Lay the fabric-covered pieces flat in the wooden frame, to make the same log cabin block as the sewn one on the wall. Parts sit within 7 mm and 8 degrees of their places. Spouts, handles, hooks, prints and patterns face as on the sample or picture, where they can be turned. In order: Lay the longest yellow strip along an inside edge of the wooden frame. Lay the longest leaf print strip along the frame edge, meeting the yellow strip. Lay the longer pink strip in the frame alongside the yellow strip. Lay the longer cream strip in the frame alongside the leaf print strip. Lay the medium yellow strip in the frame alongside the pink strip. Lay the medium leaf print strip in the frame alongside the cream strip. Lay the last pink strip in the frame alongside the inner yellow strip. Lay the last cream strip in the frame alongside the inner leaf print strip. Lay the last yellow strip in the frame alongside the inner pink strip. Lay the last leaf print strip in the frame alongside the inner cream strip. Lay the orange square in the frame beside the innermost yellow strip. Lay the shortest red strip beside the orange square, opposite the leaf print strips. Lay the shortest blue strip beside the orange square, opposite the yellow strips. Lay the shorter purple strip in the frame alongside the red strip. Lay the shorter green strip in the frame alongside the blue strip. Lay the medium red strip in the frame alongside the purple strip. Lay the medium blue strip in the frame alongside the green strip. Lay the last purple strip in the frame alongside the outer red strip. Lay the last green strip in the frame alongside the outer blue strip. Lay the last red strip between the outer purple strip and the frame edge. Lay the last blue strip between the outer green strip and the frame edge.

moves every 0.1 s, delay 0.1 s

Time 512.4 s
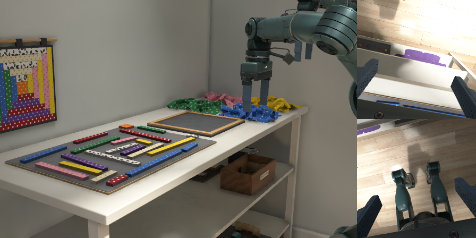C513 R608528611500600501554499584110e667487654 L554556539500600500446500416110e583501470

hold
B502501497
B506504488
B512508475
B519513463
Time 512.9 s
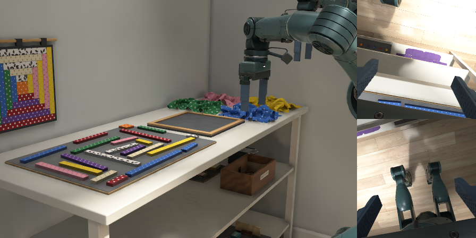C513 R608527612500600501556499583110e667487655 L553556542500600500444500417110e581501471

B525516452
B530519442
B535521433
B538524426
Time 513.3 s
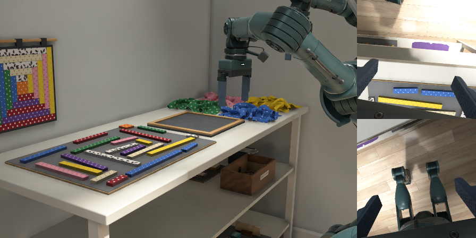C513 R603527623500600501569500572110e670487655 L537556564500600500431500428110e552501490

B541525422
B542525419
B543525418
B541525420
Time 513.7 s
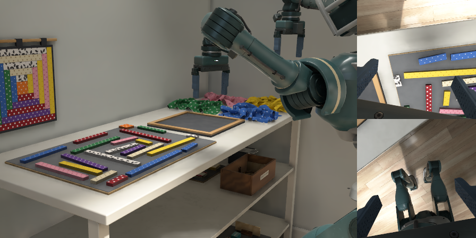C513 R601528637500600501582499557110e672487655 L524556592500600500418500443110e527501513

B539524424
B536522430
B533520437
B528517447
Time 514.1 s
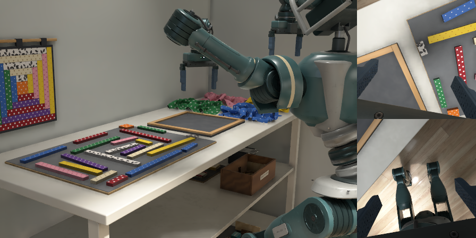C513 R602528652500600500592500538110e676487654 L517556625500600500408500462110e503501548

B522514458
B515510469
B509506481
hold
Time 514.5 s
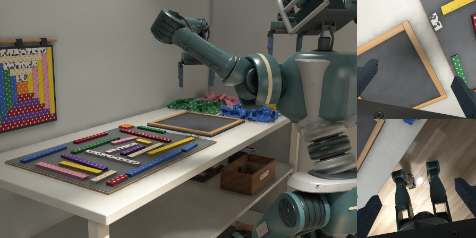C513 R604528660500600500596499527110e677487654 L517556643500600500404500473110e492501571

hold
hold
hold
hold
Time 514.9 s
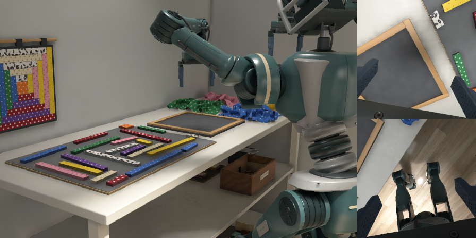C513 R604528660500600500596499527110e678487653 L517556643500600500404500473110e492501573

hold
L499500499500499500500
L496499498500496501500
L492498495500492502500
L489497493500489503500e503496490
L485497490500485503500e504495487
